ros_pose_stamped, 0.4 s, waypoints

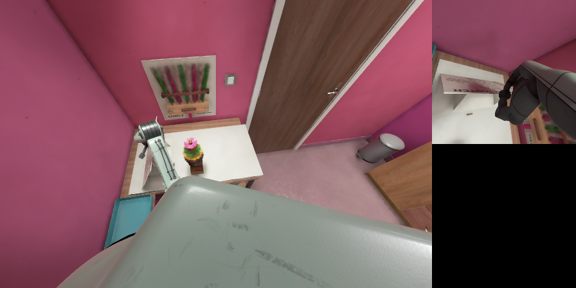R 497 -417 338, -5 -22 -98, 98 -21 0, 11, tips 22 34 128, 24 76 131, 8 53 81, -14 51 71. Base. Head -76 55. Camera 48 -70 997, 14 -56 -82, -97 -24 0
pose: {position: {x: 0.4969, y: -0.4167, z: 0.3382}, orientation: {x: 0.772, y: 0.626, z: -0.087, w: 0.070}}
gripper: {position: 0.0110}
thumb: {thumb_x: 0.0223, thumb_y: 0.0340, thumb_z: 0.1282}
index: {index_x: 0.0235, index_y: 0.0755, index_z: 0.1305}
middle: {middle_x: 0.0081, middle_y: 0.0527, middle_z: 0.0805}
ring: {ring_x: -0.0136, ring_y: 0.0506, ring_z: 0.0708}
base: {forward: 0.0000, left: 0.0000, turn_left: 0.000}
head: {pan: -1.326, tilt: 0.961}

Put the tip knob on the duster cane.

pose: {position: {x: 0.4972, y: -0.4176, z: 0.3385}, orientation: {x: 0.772, y: 0.626, z: -0.086, w: 0.070}}
gripper: {position: 0.0087}
thumb: {thumb_x: 0.0222, thumb_y: 0.0350, thumb_z: 0.1275}
index: {index_x: 0.0246, index_y: 0.0720, index_z: 0.1289}
middle: {middle_x: 0.0082, middle_y: 0.0529, middle_z: 0.0800}
ring: {ring_x: -0.0136, ring_y: 0.0507, ring_z: 0.0703}
base: {forward: -0.1082, left: -0.0020, turn_left: 0.037}
head: {pan: -1.324, tilt: 0.961}
